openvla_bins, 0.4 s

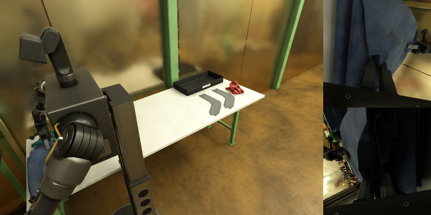R -776 281 1302, 49 79 -37, -20 52 83, 12. L -618 413 1075, -41 5 91, -31 -94 -9, 9. Base. Camera 964, -7 -84 -54

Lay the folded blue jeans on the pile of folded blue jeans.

130 125 122 128 129 128 68 126 120 129 128 127 128 67 128 128 128
